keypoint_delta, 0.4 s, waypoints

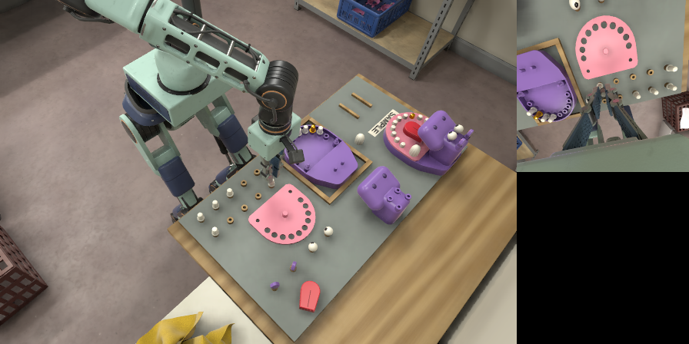R 34 767 481, -1 100 0, -71 -1 -70, 12. Base. Camera 865, 0 85 53, 100 0 0

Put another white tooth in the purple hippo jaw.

R610494607492500492509501509 B500500500
